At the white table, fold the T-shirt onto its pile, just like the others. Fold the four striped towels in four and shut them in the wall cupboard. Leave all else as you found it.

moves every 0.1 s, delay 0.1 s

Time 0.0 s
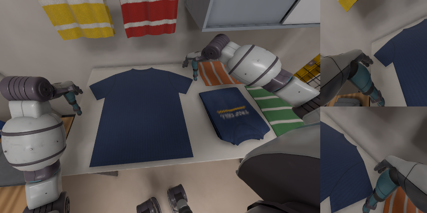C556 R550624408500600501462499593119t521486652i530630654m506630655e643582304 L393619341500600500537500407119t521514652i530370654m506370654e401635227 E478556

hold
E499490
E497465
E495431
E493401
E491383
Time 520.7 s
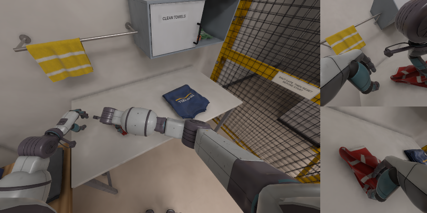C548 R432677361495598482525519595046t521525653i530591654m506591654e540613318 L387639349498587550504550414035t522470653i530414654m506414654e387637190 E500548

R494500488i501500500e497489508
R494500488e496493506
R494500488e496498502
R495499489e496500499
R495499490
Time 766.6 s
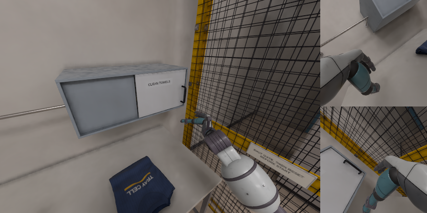C534 R569586398447521582584500554119t522486652i530628654m505630655e620640255 L374643300490588546518547414047t522476653i530409655m506408655e382607137 E492534

E565579
E540549
hold
hold
hold
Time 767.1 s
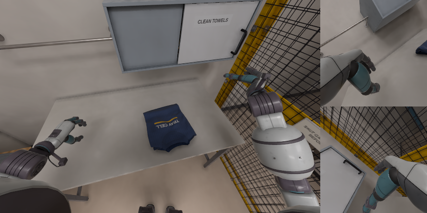C549 R605581383467521592594500534119t522486652i530628654m505630655e623634231 L393638330501588547498547412047t522476653i530409655m506408655e365602170 E505550

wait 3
Lt500502500i500498500m500498500
Lt500506500i500494500m500494500
Lt500509500i500491500m500491500
Lt500511500i500490500m500489500
Lt500511500i500489500m500489500
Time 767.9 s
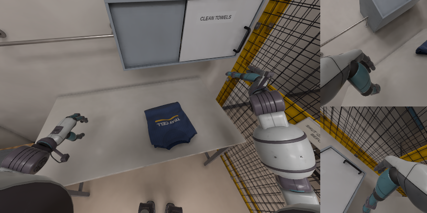C550 R606581382467521592594500533119t522486652i530628654m505630655e623634231 L393637330501588547498547412064t522484653i530399655m506399655e364602170 E505550

Lt500511500i500489500m500489500
Lt500511500i500489500m500490500
Lt500511500i500490500m500490500
Lt500511500i500490500m500489500
Lt500511500i500492501m500489500
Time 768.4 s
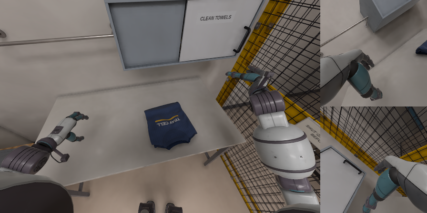C550 R606581382467521592594500533119t522486652i530628654m505630655e623634231 L393637330501588547498547412100t521502653i530382655m506382655e364602170 E505550

Lt500511499i500490499m500489500
Lt500508498i500492498m500492499
Lt500504499
Li500496499m500498500
hold
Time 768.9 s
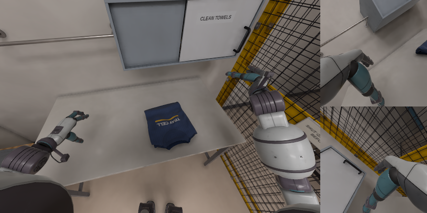C550 R606581382467521592594500533119t522486652i530628654m505630655e623634231 L393637330501588547498547412119t521514652i530373654m506370654e364602170 E505550

hold
hold
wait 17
L499500500
hold
hold
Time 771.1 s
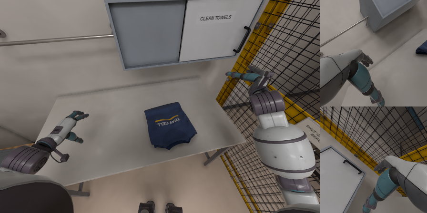C550 R606581382467521592594500533119t522486652i530628654m505630655e623634231 L393637330501588547498547412119t521514652i530370653m506370655e364602170 E505550

hold
hold
hold
hold
hold
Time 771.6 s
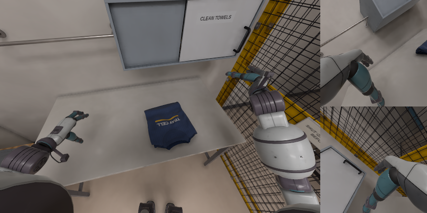C550 R606581382467521592594500533119t522486652i530628654m505630655e623634231 L393637330501588547498547412119t521514652i530370653m506370655e364602170 E505550

hold
hold
hold
hold
hold
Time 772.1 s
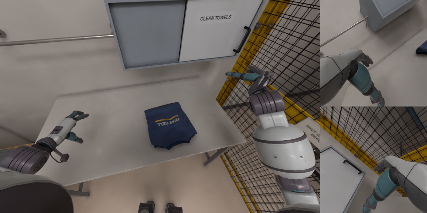C550 R606581382467521592594500533119t522486652i530628654m505630655e623634231 L393637330501588547498547412119t521514652i530370653m506370655e364602170 E505550

done
